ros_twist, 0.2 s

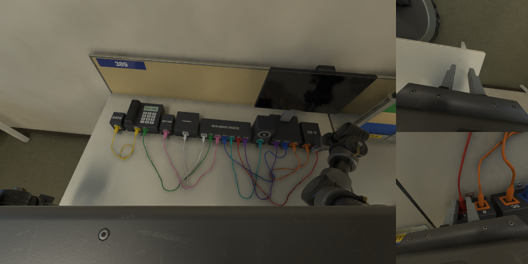R 476 -566 43, 17 -2 -99, 10 99 0, 19. L 197 530 76, 1 1 -100, 18 98 1, 30. Base. Head 0 60. Camera 116 0 829, 50 0 -87, 0 -100 0

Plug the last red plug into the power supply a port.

right_twist: {linear: {x: -0.017, y: -0.002, z: 0.058}, angular: {x: 0.00, y: 0.00, z: 0.00}}
right_gripper: {position: 0.045}
left_twist: {linear: {x: 0.000, y: 0.000, z: 0.000}, angular: {x: 0.00, y: 0.00, z: 0.00}}
left_gripper: {position: 0.030}
cmd_vel: {linear: {x: -0.001, y: 0.000}, angular: {z: 0.00}}
head: {pan: 0.00, tilt: 0.00}
